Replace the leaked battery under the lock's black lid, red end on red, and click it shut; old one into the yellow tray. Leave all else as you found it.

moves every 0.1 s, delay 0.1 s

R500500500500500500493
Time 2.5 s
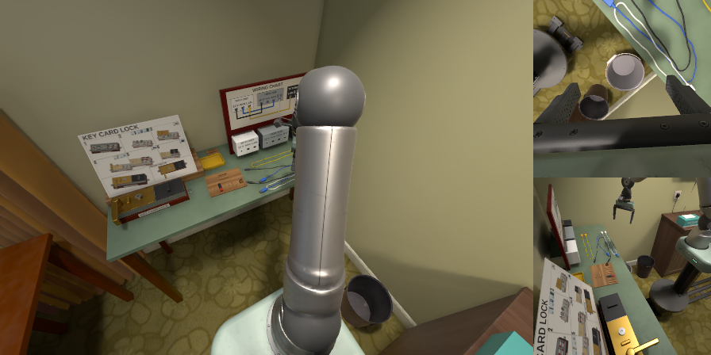C547 R529633406495600507519494598110e523534321

R496501500501495499500
R488502500503488498486
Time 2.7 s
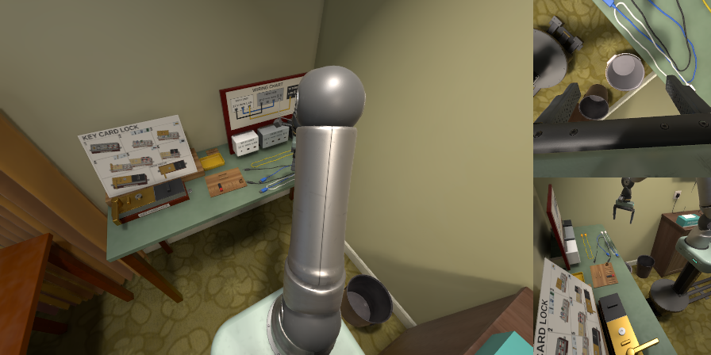C547 R529634406495600507518494598103e523534321

R477504499503484497500
R467506498503483496493
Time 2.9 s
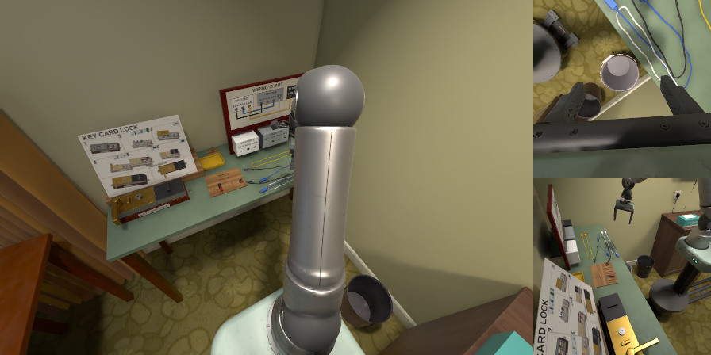C547 R526634406496600509507491599096e523533321

R461508498504483496500
R459508497504483497493
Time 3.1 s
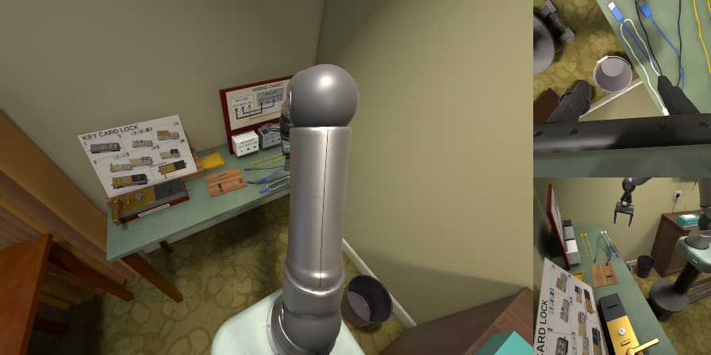C547 R518636405498599511493489599089e520533320

R459507498504482497500
R459507498504482497493
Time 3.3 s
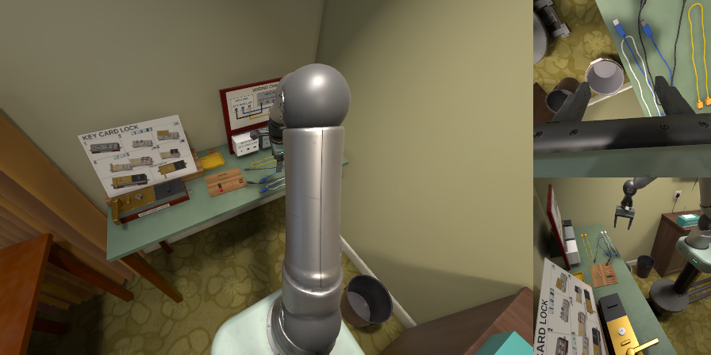C547 R506638405499599515476485596082e516532319

R458508498503483497500
R458508498503483496493
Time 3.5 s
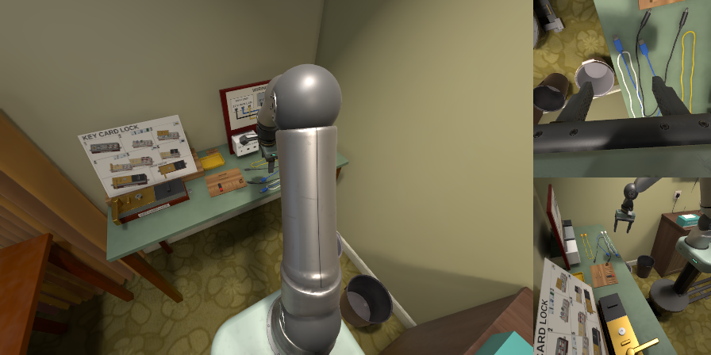C547 R499639404499599517466484593075e514532319

R458508498504483496500
R458508497504483497493
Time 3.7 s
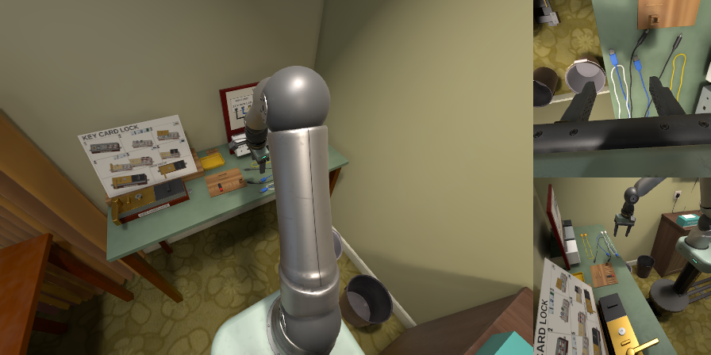C547 R490641404500598519453483587068e510533320

R458508498503483497500
R458507498503483497493
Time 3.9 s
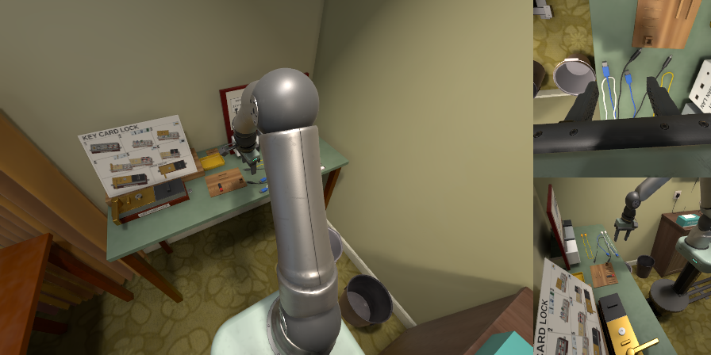C547 R480643403499598522442482579061e507534320

R458508498504483497500
R458508498504483497493e486507505
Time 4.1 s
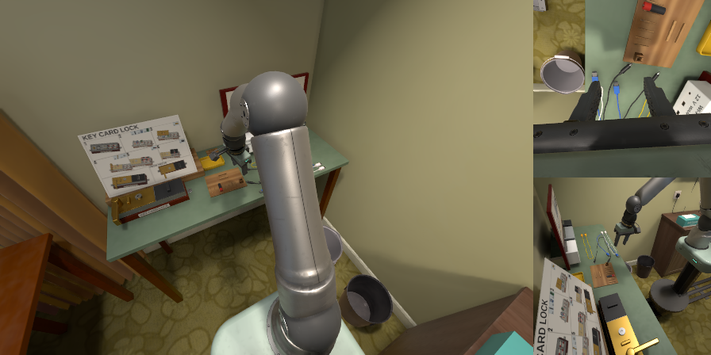C547 R471644403499597524431482570054e503535321

R458508498504482497500
R459508498504483497493
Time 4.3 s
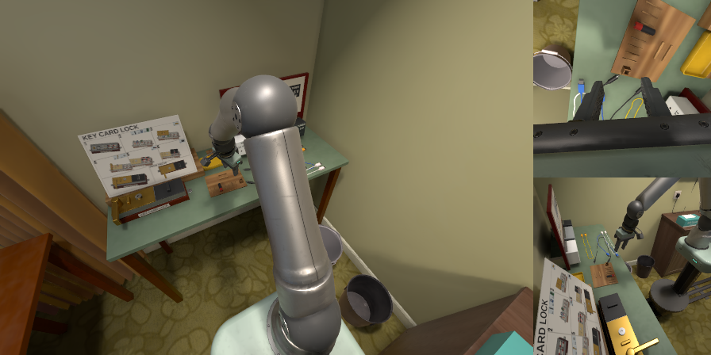C547 R461646402498596527422482560047e500537322

R457507497504483497500
R457507497503483497493
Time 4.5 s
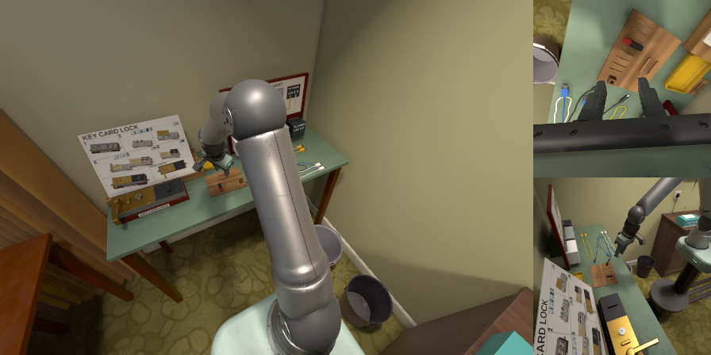C547 R449648402496595530412482545040e494540324

R458508498503483497500
R458508498504483496497
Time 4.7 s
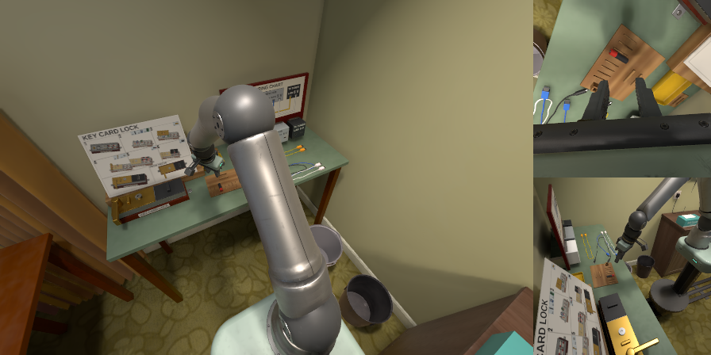C547 R442650401495595531408483536033e491541324

R458508497504483496500
R458507497504483497500
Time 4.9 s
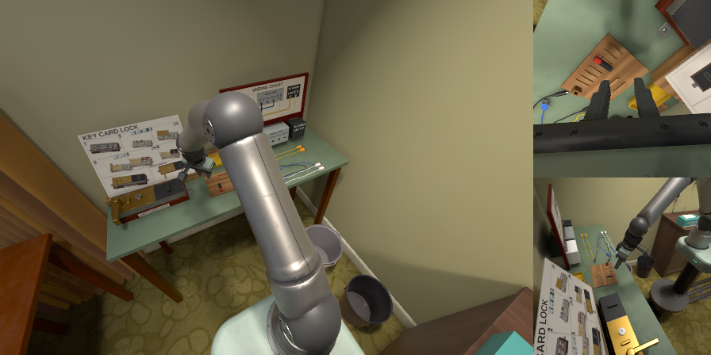C547 R433651401494594533404486523030e487544325

R458507498504482497500
R457508497504482497500
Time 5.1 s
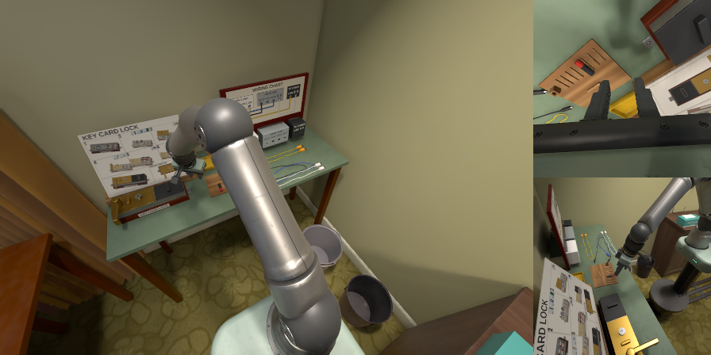C547 R423653400491593535401488509030e482547326

R457508497503483497500
R458508498503483497500e484519508
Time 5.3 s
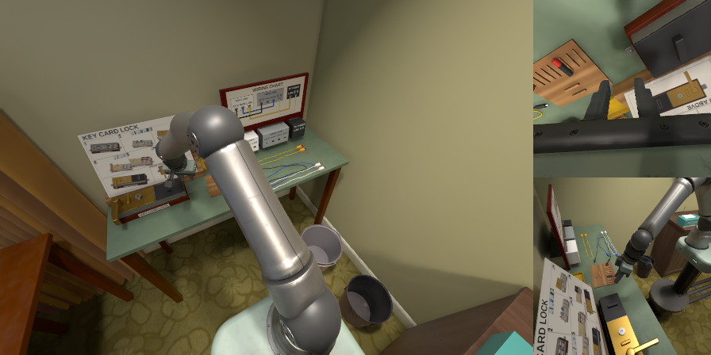C547 R414655400489593536401490495030e478551327

R458508498504483497500e484520508
R459507497504483497500
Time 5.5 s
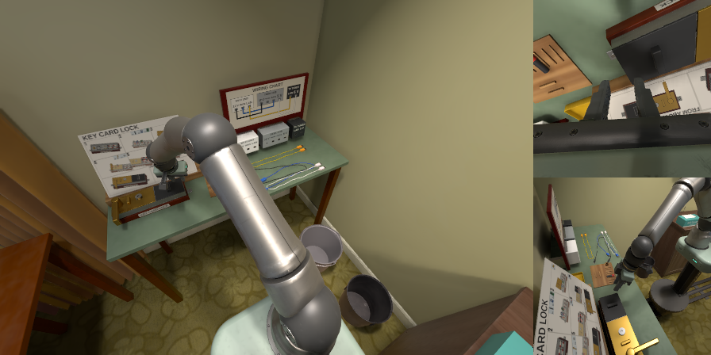C547 R404657399487592537402493481030e474555329

R465506497504483497500
R475504498504483497500
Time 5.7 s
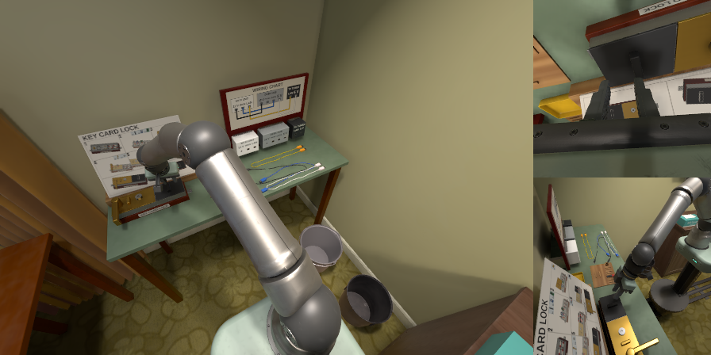C547 R395658398484591537405496468030e470560330

R486502500503487498500
R495501500
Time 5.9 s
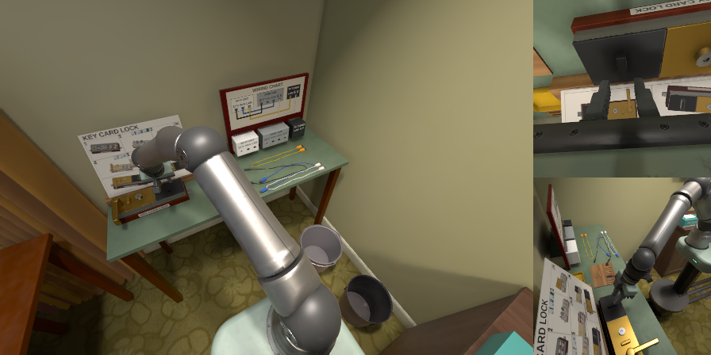C547 R390659398482591538410500457030e468563331

hold
hold
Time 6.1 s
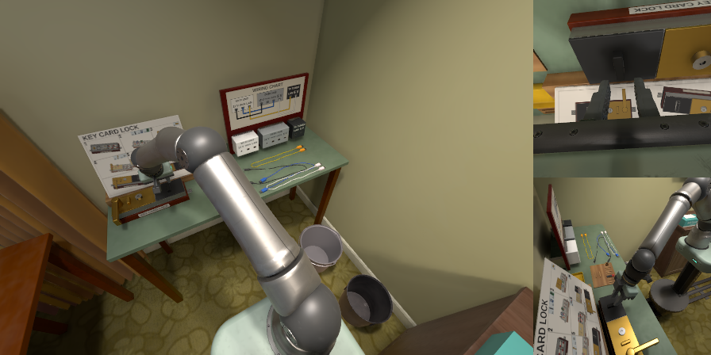C547 R390659398481591538411500455030e467564332

R500501500
R500507501
R500514503500499500500
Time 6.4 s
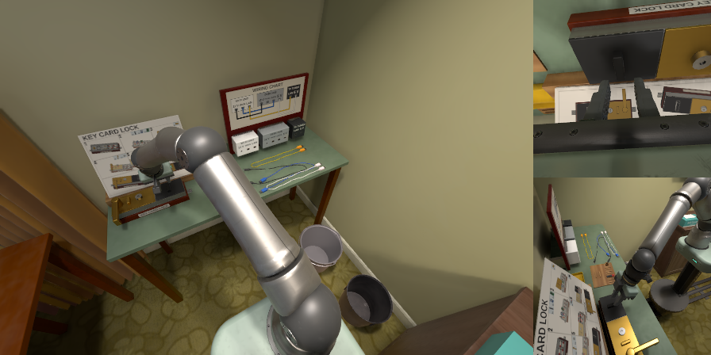C547 R390660398481591538411500455030e467564332

R500519504
R500521504
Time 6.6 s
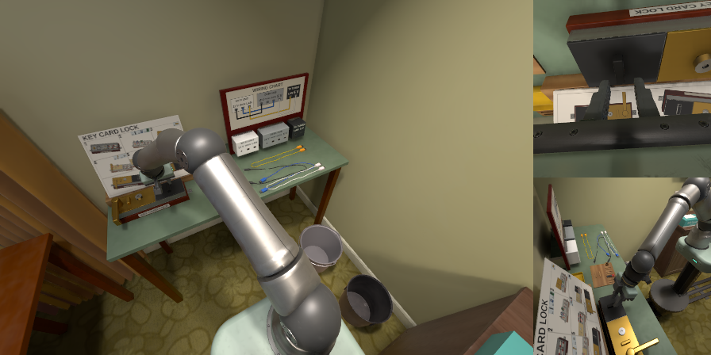C547 R390663399481591538411500454030e467566332

R500518502
R500512501
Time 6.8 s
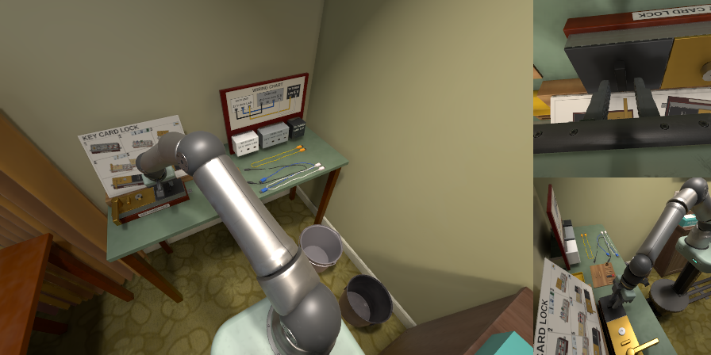C547 R390667400481591538411500454030e466568334

R500505500
hold
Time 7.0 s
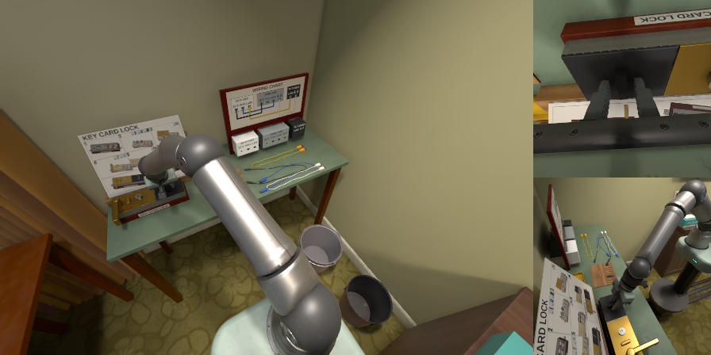C547 R390670400481591538411500454030e465570334

R500500500
R500500500500500500470
hold
R500500500
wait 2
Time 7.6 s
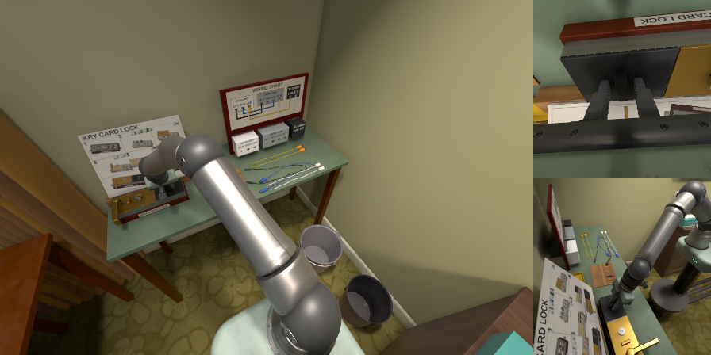C547 R390670400481591538411500454030e465570334

hold
hold
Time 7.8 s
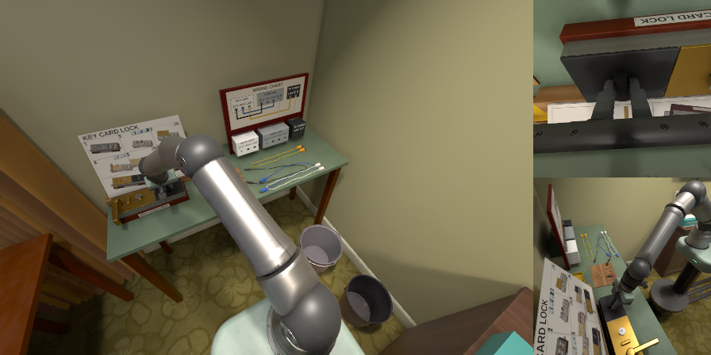C547 R390670400481591538411500454013e465570334

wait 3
R500496500
R500491500
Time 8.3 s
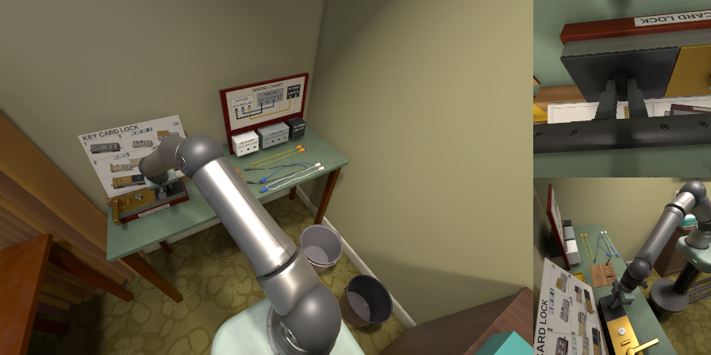C547 R390670400481591538411500454012e465570334

R500484500
R500482500
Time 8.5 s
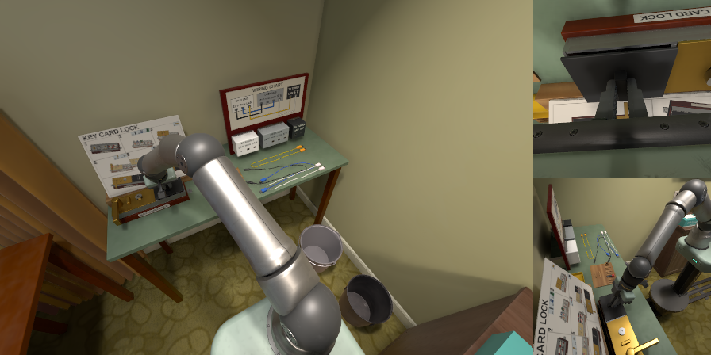C547 R390668400481591538411500454012e465569334

R500473500
R500467500
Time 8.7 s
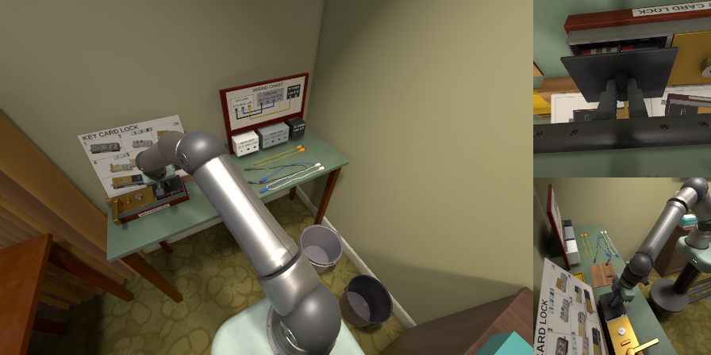C547 R390663400481591538411500454012e466567333

R501471501
R500481500
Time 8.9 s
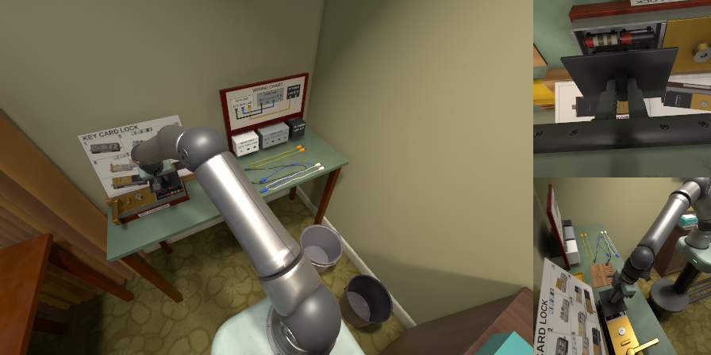C547 R390656400480591538411500454012e468564332

R499490500
hold
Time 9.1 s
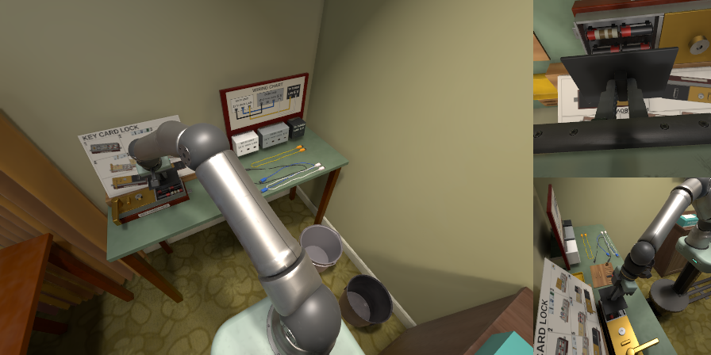C547 R390652400480591538411500454012e469562331

hold
hold
R503501494
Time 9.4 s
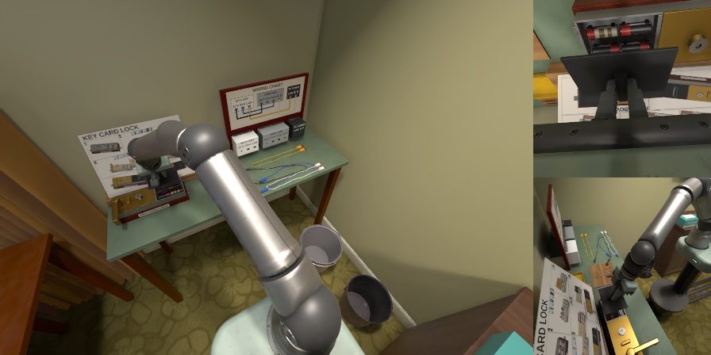C547 R390652400481591538411500454012e469562331

R507503488
R511505479
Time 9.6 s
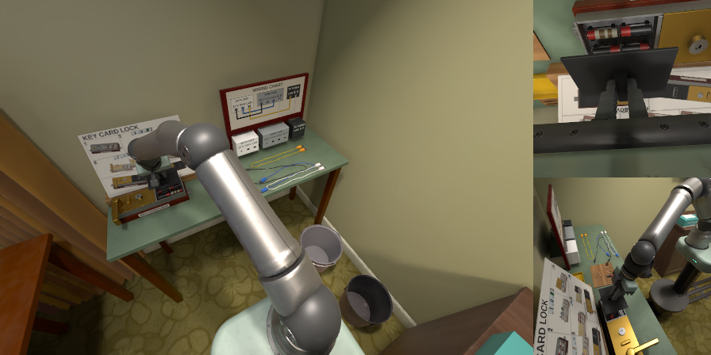C547 R390652399481591538411500454012e470561331

R515508471e508481487
R519511465
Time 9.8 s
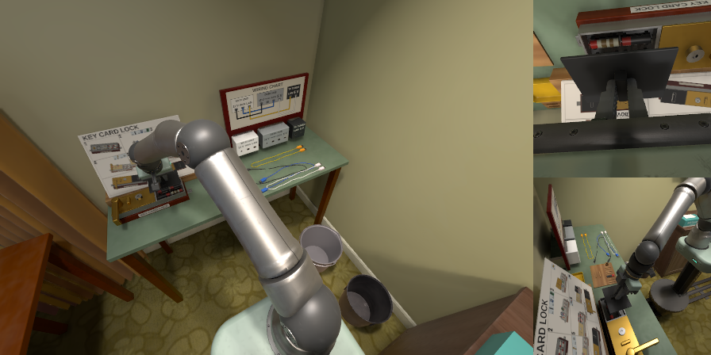C547 R393654395480591538411500454012e470557328

R520515463
R517525467
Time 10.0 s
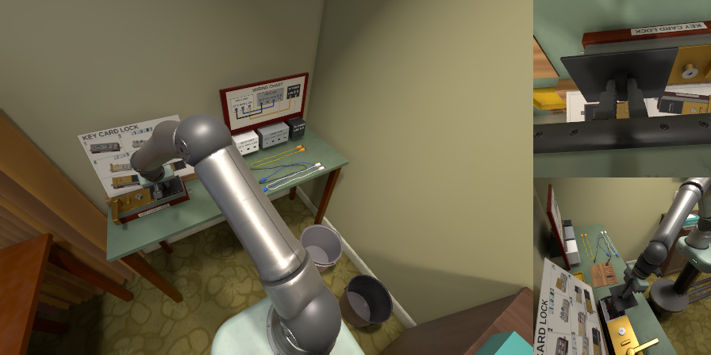C547 R397656387480590538411500454012e472552325

R513534474
R508540484
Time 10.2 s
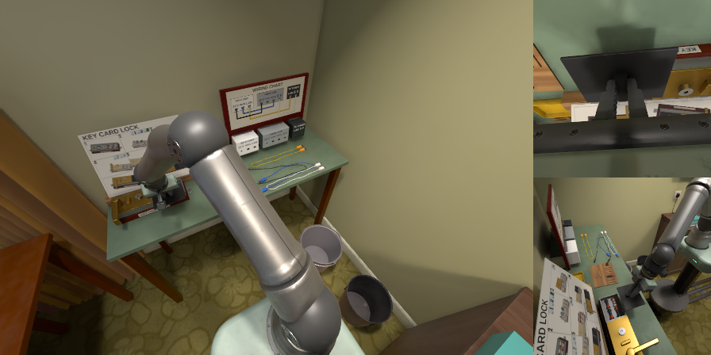C547 R401661380480590538411500454012e471550320

R504541493
R501534498
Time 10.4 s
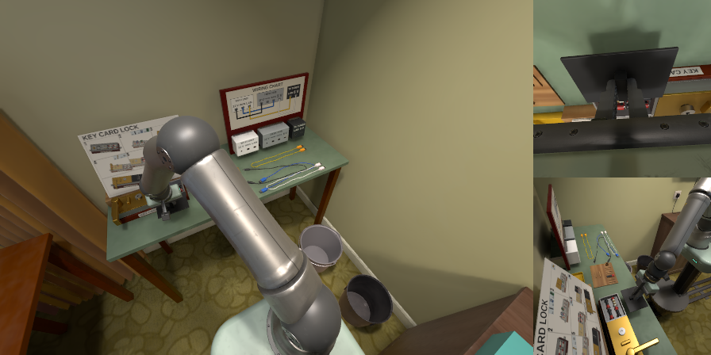C547 R403670375481591538411500454012e467552318

R500525499
R500516500
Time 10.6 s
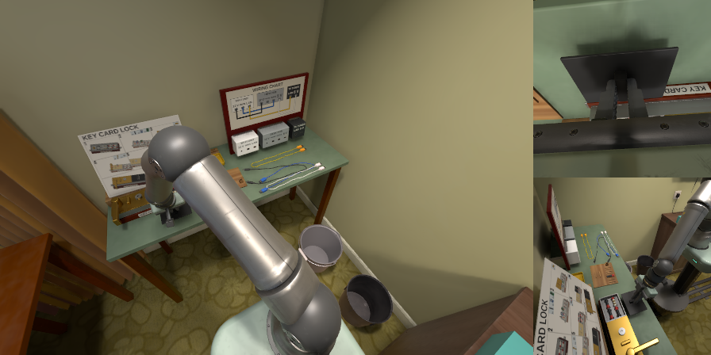C547 R403678375481591538411500454012e462556318

R500510501500500500516
R499505500
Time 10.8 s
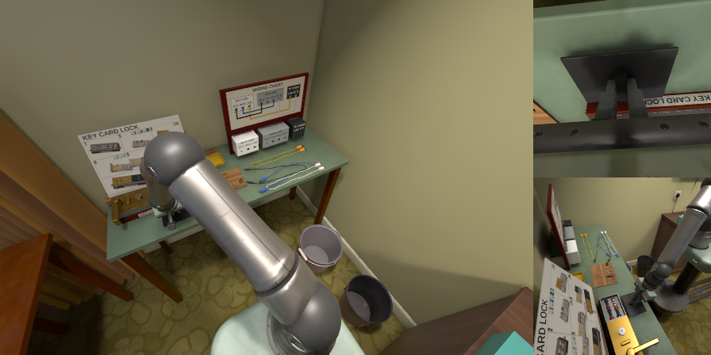C547 R403682375481591538411500454012e460558318

hold
hold
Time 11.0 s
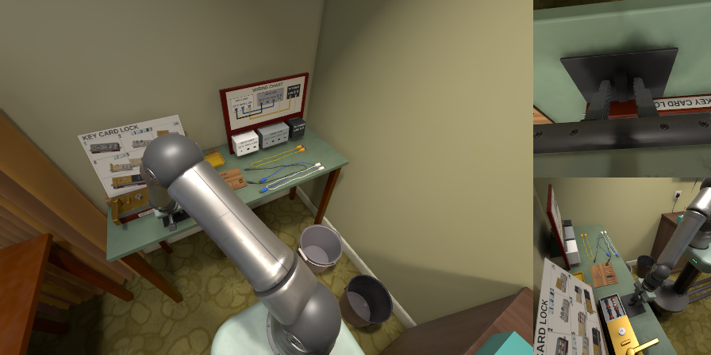C547 R403683375481591538411500454028e459559318

hold
hold
R501494500
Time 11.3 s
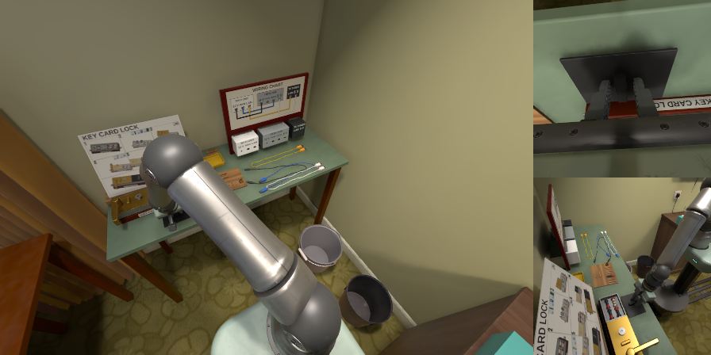C547 R403683375481591538411500454028e459559318

R501489500500499500500
R500486500500496499500
